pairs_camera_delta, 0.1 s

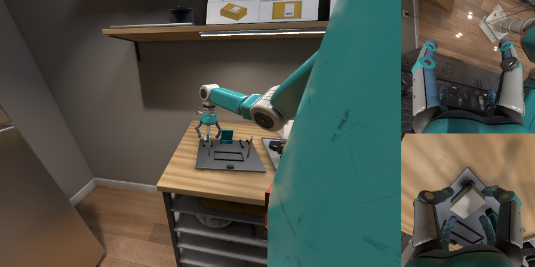R 39 12 676, -1 88 47, 100 4 -7, 71, tips 0 -42 123, 43 0 123, 0 42 123, -43 0 123. L -447 -72 -375, 0 88 47, 57 -39 72, 126, tips 0 73 123, 73 0 123, 0 -73 123, -73 0 123. Base. Head -55 28. Camera 387, 0 -88 -47

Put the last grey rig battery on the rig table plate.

R: position x=+12 y=-30 z=-23 rotation rx=+0.0 ry=-0.8 rz=+0.4 grip=+1 thumb thumb_x=+0 thumb_y=+0 thumb_z=+0 index index_x=+0 index_y=+0 index_z=+0 middle middle_x=+0 middle_y=+0 middle_z=+0 ring ring_x=+1 ring_y=+0 ring_z=+0 | L: position x=+0 y=+0 z=+0 rotation rx=+0.0 ry=+0.0 rz=+0.0 | base forward=+0 left=+0 turn_left=+0.0
